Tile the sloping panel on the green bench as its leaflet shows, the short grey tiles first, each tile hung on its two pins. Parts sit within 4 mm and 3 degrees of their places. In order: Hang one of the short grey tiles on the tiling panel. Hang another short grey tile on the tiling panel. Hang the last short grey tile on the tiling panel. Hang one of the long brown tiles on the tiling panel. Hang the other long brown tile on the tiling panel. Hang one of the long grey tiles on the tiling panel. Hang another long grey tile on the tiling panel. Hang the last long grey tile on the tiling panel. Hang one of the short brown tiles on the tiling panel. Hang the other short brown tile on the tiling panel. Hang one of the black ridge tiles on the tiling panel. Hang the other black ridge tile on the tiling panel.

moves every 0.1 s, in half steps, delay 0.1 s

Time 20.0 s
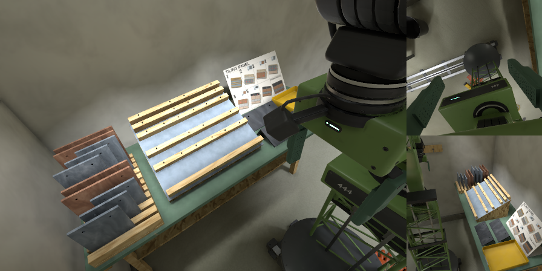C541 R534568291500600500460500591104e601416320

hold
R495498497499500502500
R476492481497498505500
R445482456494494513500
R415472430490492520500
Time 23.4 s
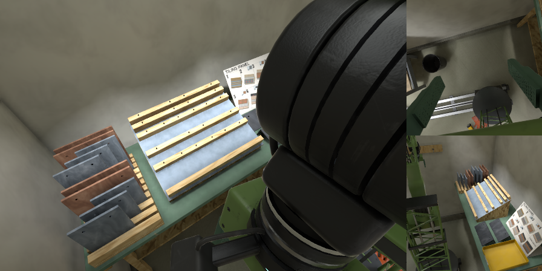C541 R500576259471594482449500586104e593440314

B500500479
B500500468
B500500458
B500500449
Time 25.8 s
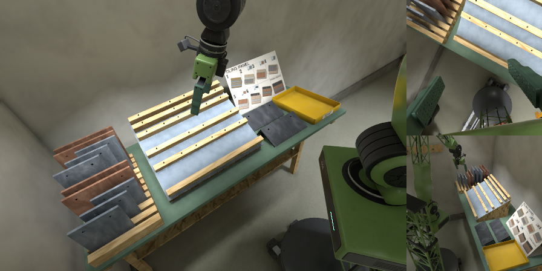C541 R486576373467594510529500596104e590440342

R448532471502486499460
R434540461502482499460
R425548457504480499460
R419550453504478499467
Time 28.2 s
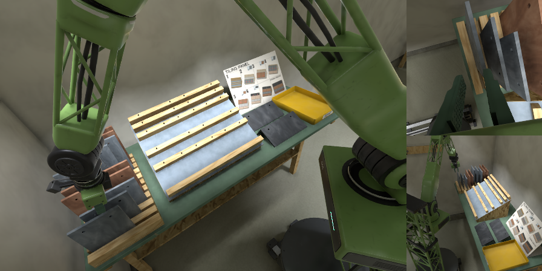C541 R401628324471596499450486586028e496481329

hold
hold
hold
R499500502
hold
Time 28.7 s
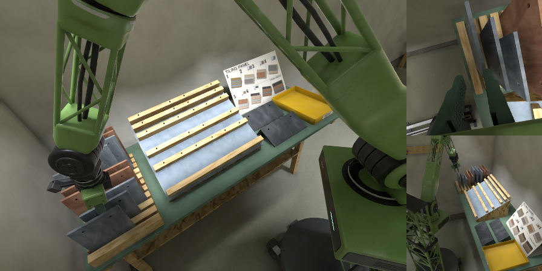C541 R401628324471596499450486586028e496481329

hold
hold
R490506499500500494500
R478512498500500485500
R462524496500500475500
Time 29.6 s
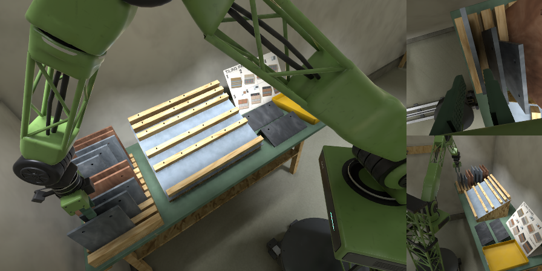C541 R390637323495600500448498586028e478500329

R490560499500500494500
R498550499501500498500
R500540500
R500524500
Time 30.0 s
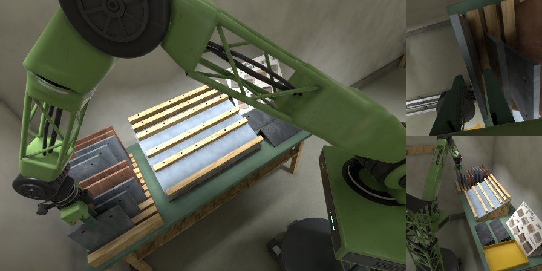C541 R388648323500600500448500586028e472506328

hold
hold
R500500500500500500472
hold
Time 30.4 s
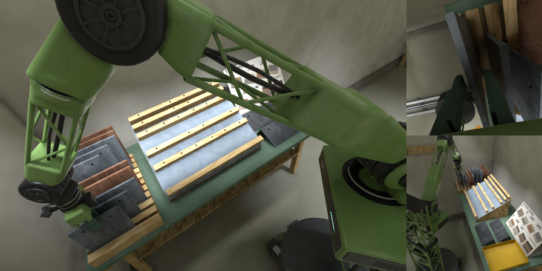C541 R388651323500600500448500586028e471508328

hold
hold
hold
hold
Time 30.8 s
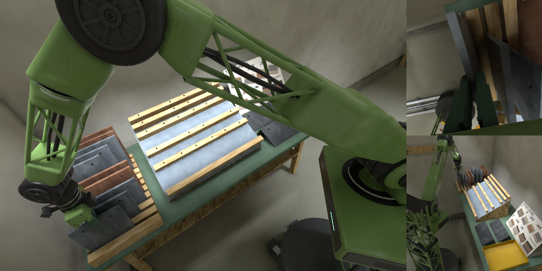C541 R388651323500600500448500586008e471508328

hold
hold
R500480500
R502458501
R512426503
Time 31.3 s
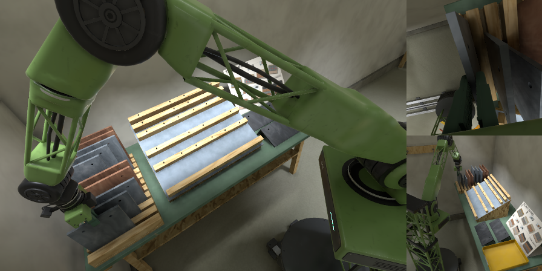C541 R388649323500600500448500586008e473506328

R524404511
R550408524498500499500
R569426537495500497500
R578456556489500493500
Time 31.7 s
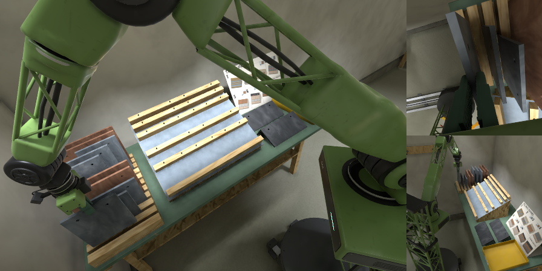C541 R393633326500600500448501586008e482495330

R579482569482500489500
R576500579478500488500
R573510582479500486500
R575510582477500486500
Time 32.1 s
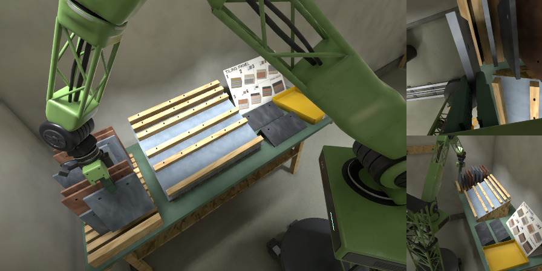C541 R412628342508599485449517584008e491486347

R573512582477500486500
R575512582477500486500
R574510580477500486500
R573510582475500485500
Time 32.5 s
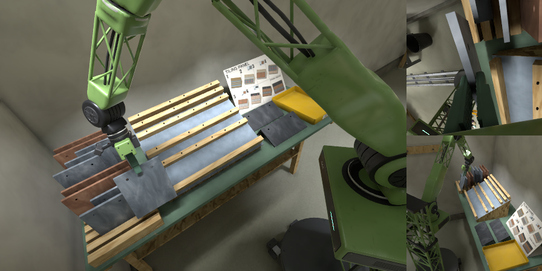C541 R428631359519593469452537580008e493487364

R573510582475500485500
R570512579477500486500
R566510572479500486500
R549506557484500490500
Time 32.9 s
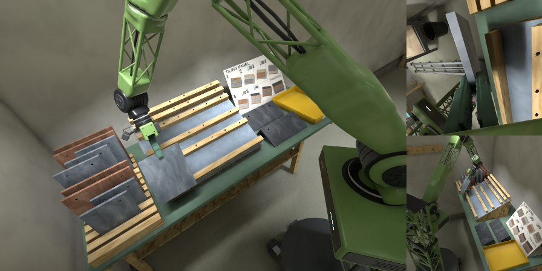C541 R444634376528584453457554572008e494491382

R531502537488500492500
R516500517
hold
hold
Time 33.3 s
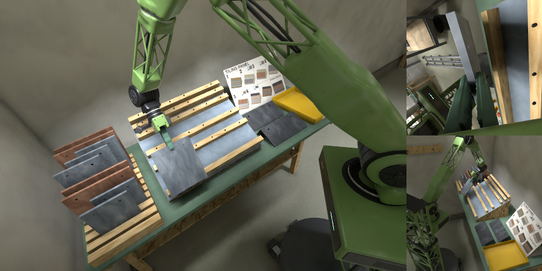C541 R450635383531580448459561568008e495493387

hold
R498512506
R495526511496500499500
R492534514
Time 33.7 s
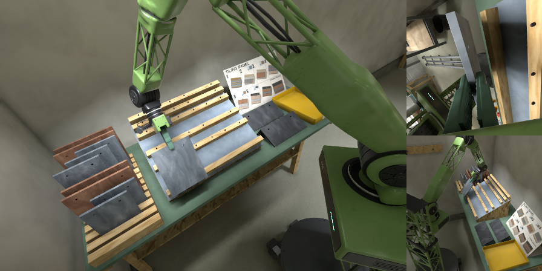C541 R450636383531580448459560568008e494494387

R492534514
R490532516500500500500
R486530521506500502500
R482532530514500508500
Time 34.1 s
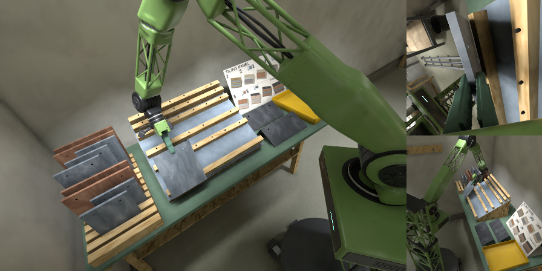C541 R448644386531579448459561568008e490500391

R474540543527500516500
R473538545532500519500
R477536539530500518500
R482530530525500515500
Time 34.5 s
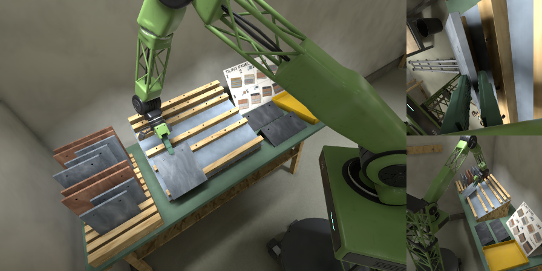C541 R443652393526586457455550574014e488503392

R488522522520500512500
R492510512514500508500
hold
hold
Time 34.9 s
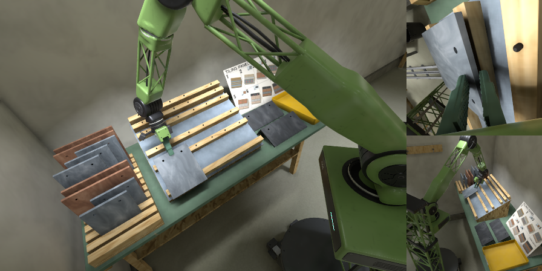C541 R441656397520592466453540579018e487503392

R497504505
R496510507
R496512507
R497512505
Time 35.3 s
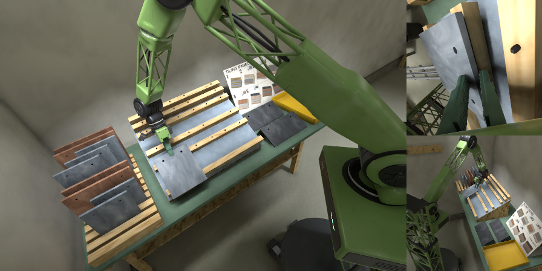C541 R441658398520592467452539579018e487504392

R499514504
R499514504
R499510502
R500508500505500503511
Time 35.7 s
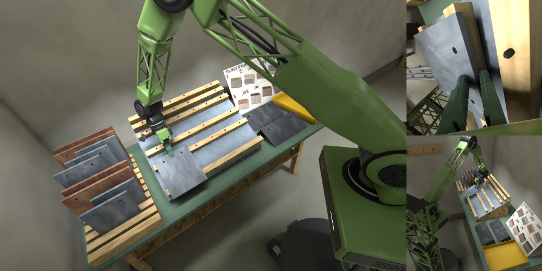C541 R440660399520592467452539579018e486505393

hold
hold
hold
R501504498502500501500
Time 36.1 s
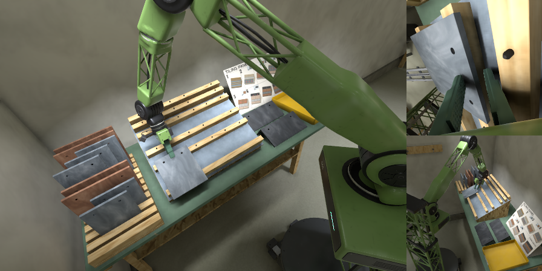C541 R440660399518593469452536580029e486505392

hold
hold
R497488503
R493472504
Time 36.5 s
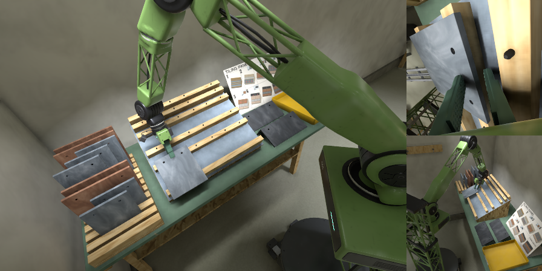C541 R440660399518593469452536580029e486504392

R482454489505500505500
R468446466508500510500
R460452440510502515500
R456464424512502518500
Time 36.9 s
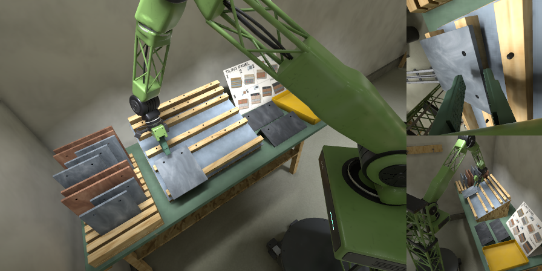C541 R435650394513595473450530581030e490496383

R454468415512502518500
R454466415511502520500
R456468418511502520500
R454466417511502520500
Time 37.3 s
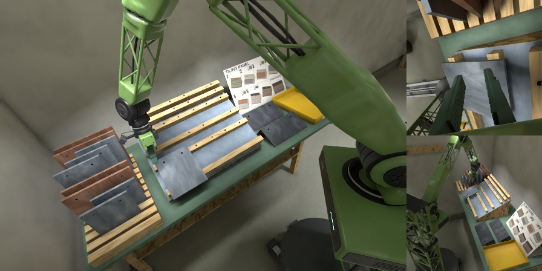C541 R425643376499598482448515584030e493488367

R454468415511502520500
R454466415511502520500
R454466417512502518500
R454466417512502518500
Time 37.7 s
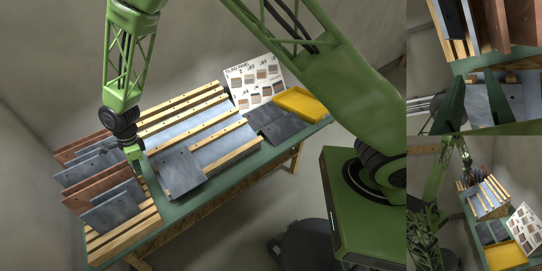C541 R416637360487599489448502586030e495483355

R457468422512500518500
R463470430510500517500
R471480447507502512500
R481486464506502508500
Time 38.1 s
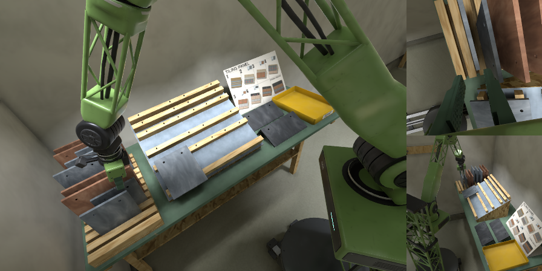C541 R406629342473596499450487586030e498480339

R490492483503500505500
hold
hold
hold
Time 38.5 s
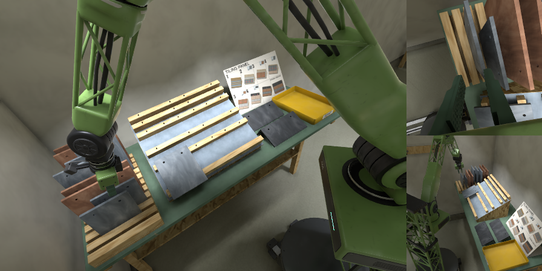C541 R405628338471596501451484586030e498479337

R490506499500500494500
R475514500500500485500
R459526497500500477500
R452534495500500471500
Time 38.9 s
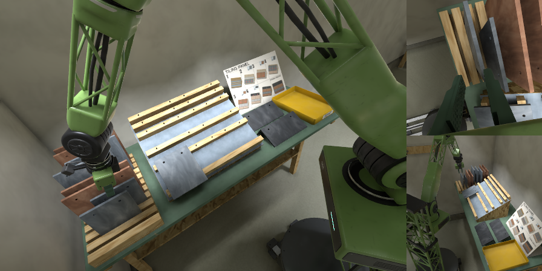C541 R402629338476597500450487586030e495482337

R450546495500500469500
R455558496499500473500
R474562497500500484500
R490560499500500494500
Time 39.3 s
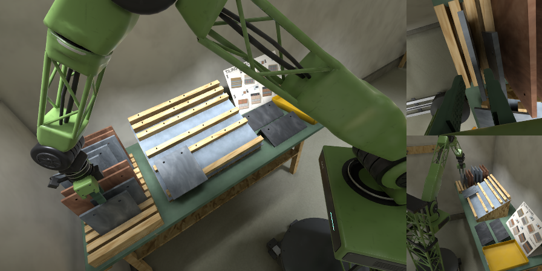C541 R391640337499600500448499586030e477501337

R498552499
R499540502
R502522501
hold
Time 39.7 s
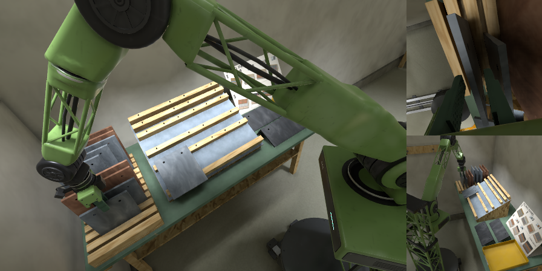C541 R391651337500600500448500586030e473506337

R500500500
R500500500500500500470
hold
hold
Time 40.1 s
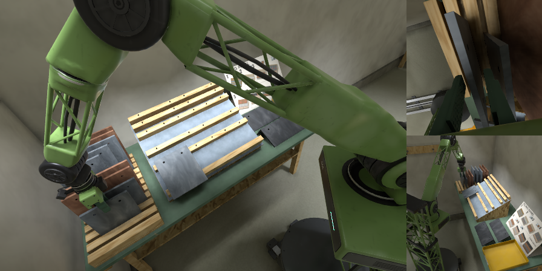C541 R391651337500600500448500586021e472506337

hold
hold
hold
hold
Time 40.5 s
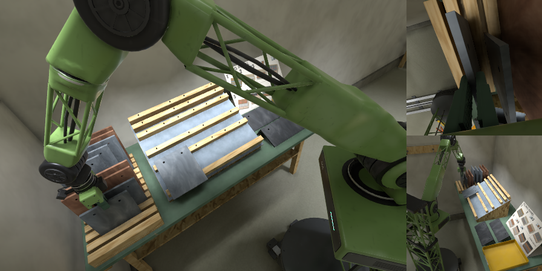C541 R391651337500600500448500586008e473506337

hold
R498480499
R500458500
R510430503
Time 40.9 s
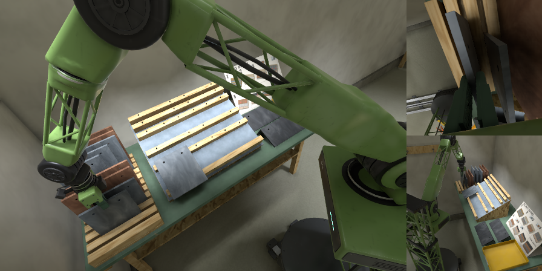C541 R390649337500600500448500586008e473506337

R521410506
R542404513
R562414523
R576434535496500499500
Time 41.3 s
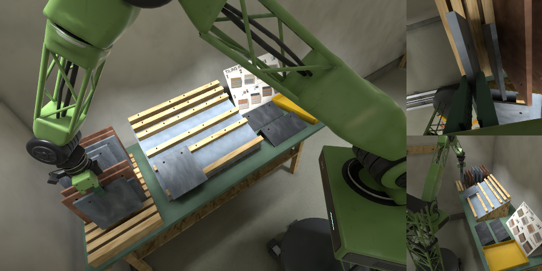C541 R399629340500600500448500586008e487490339

R583456545491500495500
R586482556488500491500
R585500562484500490500
R584510566484500490500
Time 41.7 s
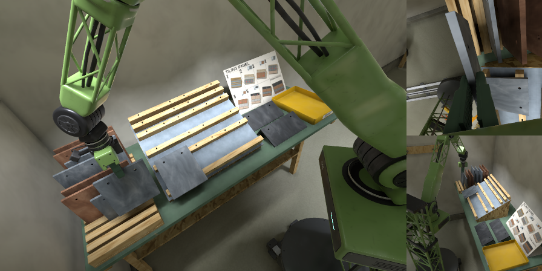C541 R415624350504600493448509585008e495482345

R585512568484500490500
R584512566484500490500
R584512566482500489500
R586510567482500489500
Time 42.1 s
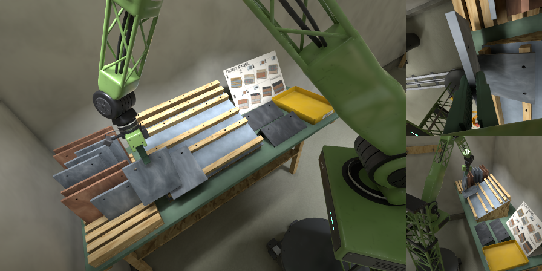C541 R434627364512597480450523583008e501479358

R586510567484500490500
R586510567484500490500
R584510566482500489500
R584512566482500489500
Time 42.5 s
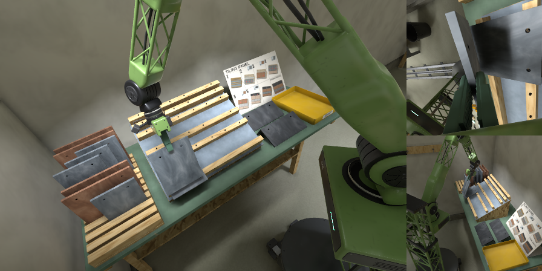C541 R452630378519593468452537579008e505479372

R584510566482500489500
R586510567482500489500
R583510568482500489500
R580510563482500489500
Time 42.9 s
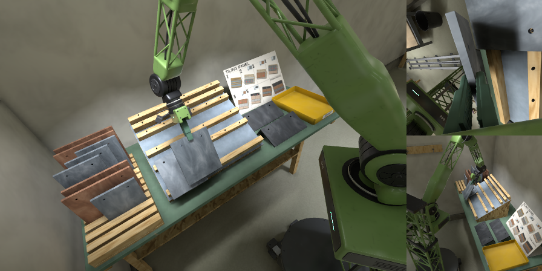C541 R473633394526586455455552573008e510481392

R574508557484500490500
R555506544488500491500
R535504530491500494500
R519502515
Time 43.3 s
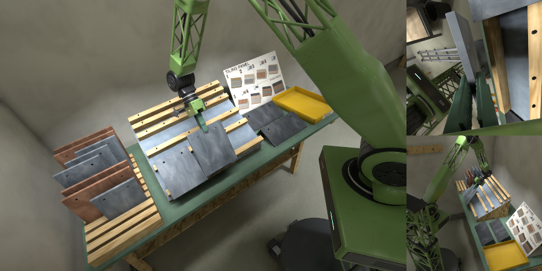C541 R484635403531580449459560569008e513484401

hold
hold
R498496499496500499500
R500496500
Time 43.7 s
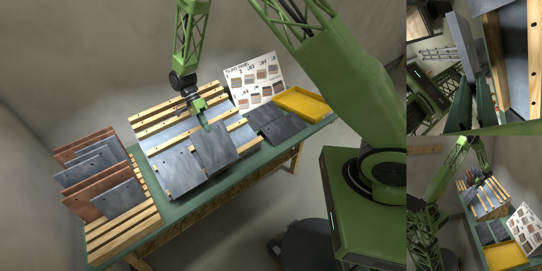C541 R486635404531580448459561568008e514485404

R500496500497500497500
hold
hold
hold
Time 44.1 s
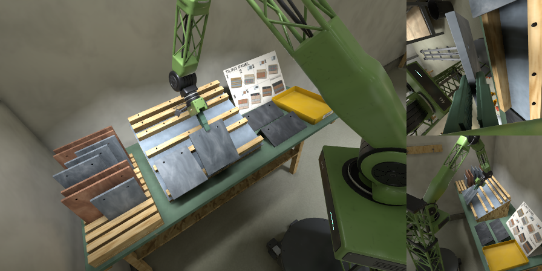C541 R486635404532579448459561568008e513485404

hold
R501496498
hold
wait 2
R499510504
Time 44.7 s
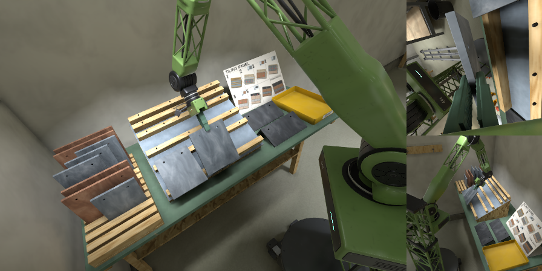C541 R486635404532579448459561568008e513485404

R495526509
R492534514
R492534514
R489532518500500500500
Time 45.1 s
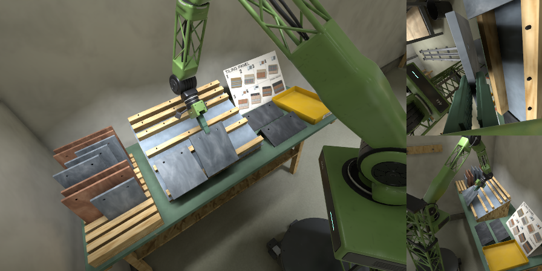C541 R485640406532579448459561568008e510489407

R486530523505500503500
R483530531512500508500
R476540543527500516500
R473540545532500519500
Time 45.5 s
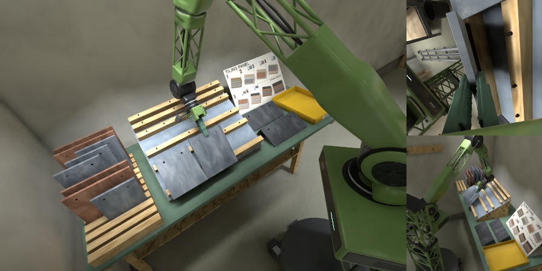C541 R482648411530582450458558570012e506495411

R477536539530500518500
R482530530525500515500
R487522519522500512500
R492510512
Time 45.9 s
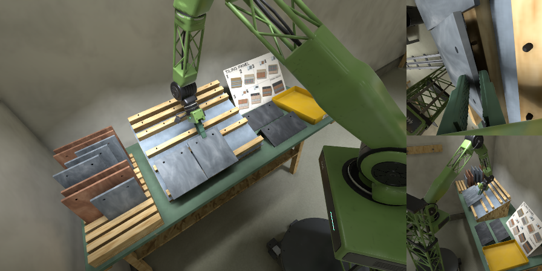C541 R478655418522591464453542578017e506495410

hold
hold
hold
R497506505505500503500
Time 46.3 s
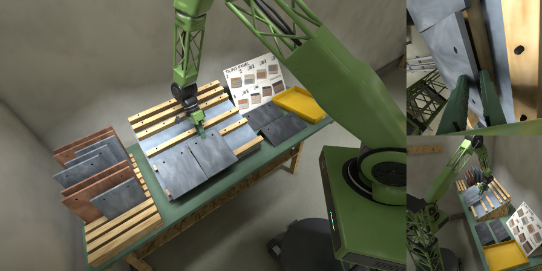C541 R477656419520592466453539579018e506495410

R496510507
R496514507
R497512505
R499514504
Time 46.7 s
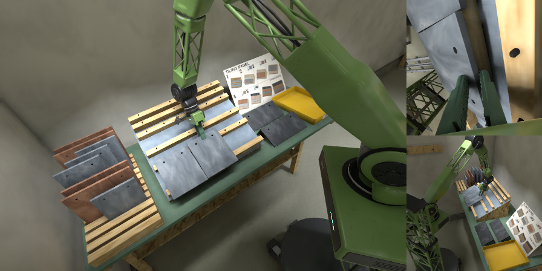C541 R477658420520592466452539579019e505496411

R499514504
R499510502
R500508500507500504511
hold
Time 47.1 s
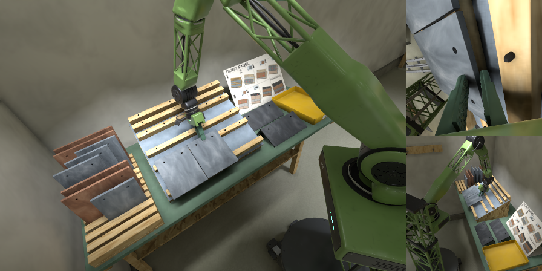C541 R476660420520592467452539579020e504497412

hold
hold
hold
hold
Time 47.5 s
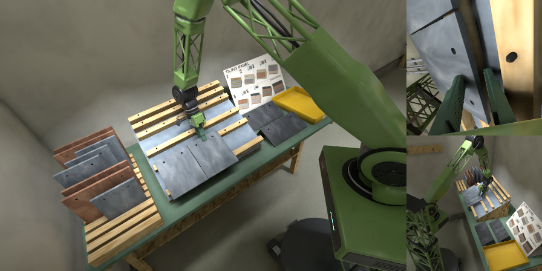C541 R476660420519593469452536580030e504497411

R497488503
R490470506502500501497
R473456493503500505500
R456452472506500508500
